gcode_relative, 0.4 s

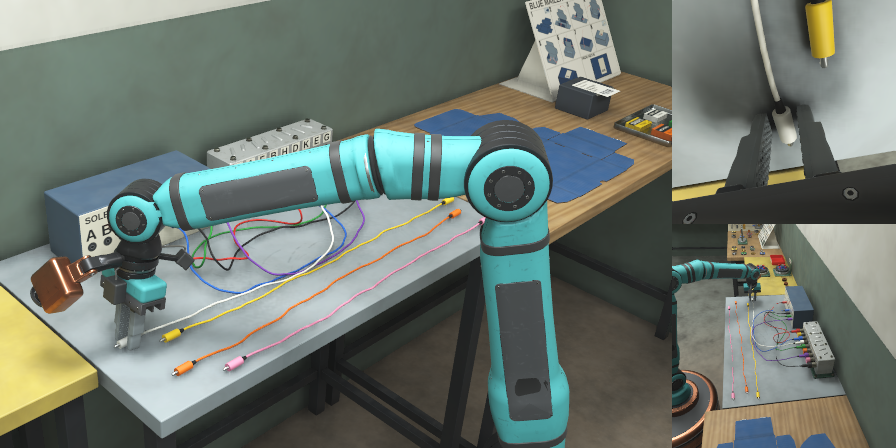R 672 314 14, 4 17 -98, -97 23 0, 22. Camera -126 1131 865, 41 -77 -49, -86 -50 6

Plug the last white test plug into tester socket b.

G91 G1 X-0.7 Y0.4 Z-0.5 A0.0 B0.0 C0.0 S0.4
